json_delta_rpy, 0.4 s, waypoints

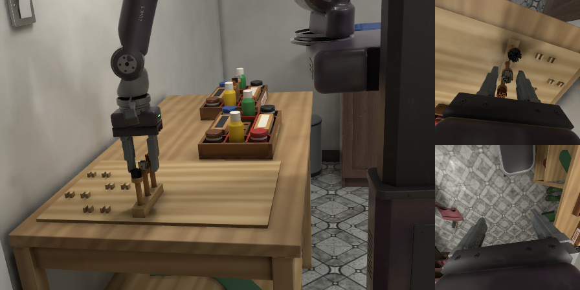R 310 -158 354, 0 0 -100, 0 100 0, 94. L -28 577 101, 0 -1 -100, 2 100 -1, 40. Base. Camera -994 297 480, 94 11 -33, 9 -99 -8

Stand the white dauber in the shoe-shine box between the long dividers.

{"right": {"position": {"x": -0.1, "y": -0.5, "z": -0.1}}, "left": {"position": {"x": 0.2, "y": -0.5, "z": -4.0}, "rotation": {"roll": 0.4, "pitch": -0.3, "yaw": 0.5}, "grip": 0.00}}
